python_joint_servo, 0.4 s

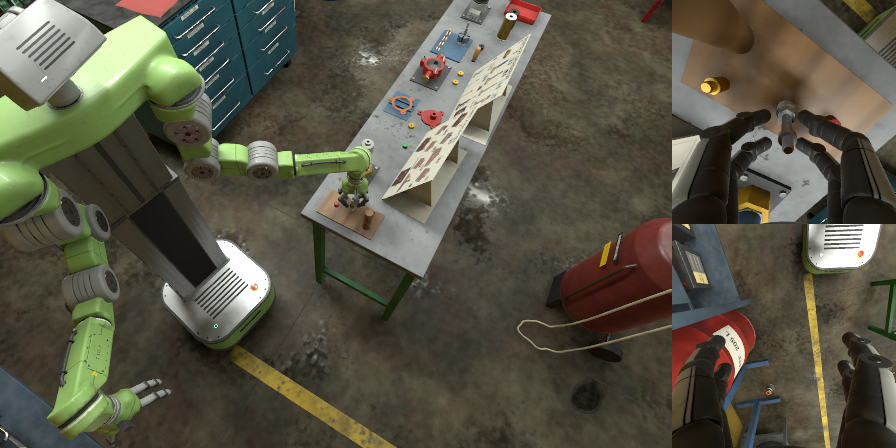R joints 27 -23 96 43 112 157 -5, 434 -377 215, 0 0 -100, 0 100 0, 126, tips 18 -74 147, 18 74 147, -18 74 147, -18 -74 147. L joints 48 -4 69 24 35 -108 28, 388 540 36, 0 -1 -100, -75 -67 0, 29, tips 18 23 146, 18 -23 147, -18 -22 146, -18 22 147. Torso joints 750. Base. Camera 794 -93 1261, -28 37 -88, 76 65 3
right.servo_j([0.473, -0.399, 1.670, 0.754, 1.961, 2.735, -0.083])
right.gripper.move(0.126)
right.move_thumb(0.018, -0.074, 0.147)
right.move_index(0.018, 0.074, 0.147)
right.move_middle(-0.018, 0.074, 0.147)
right.move_ring(-0.018, -0.074, 0.147)
left.servo_j([0.845, -0.072, 1.201, 0.426, 0.614, -1.890, 0.490])
left.gripper.move(0.029)
left.move_thumb(0.018, 0.023, 0.146)
left.move_index(0.018, -0.023, 0.147)
left.move_middle(-0.018, -0.022, 0.146)
left.move_ring(-0.018, 0.022, 0.147)
torso.move(0.750)
base.move(0.000, 0.000, 0.000)

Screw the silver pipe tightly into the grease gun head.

left.servo_j([0.839, -0.087, 1.208, 0.435, 0.603, -1.885, 0.493])
left.gripper.move(0.020)
left.move_thumb(0.018, 0.019, 0.146)
left.move_index(0.018, -0.018, 0.147)
left.move_middle(-0.018, -0.017, 0.146)
left.move_ring(-0.018, 0.017, 0.147)
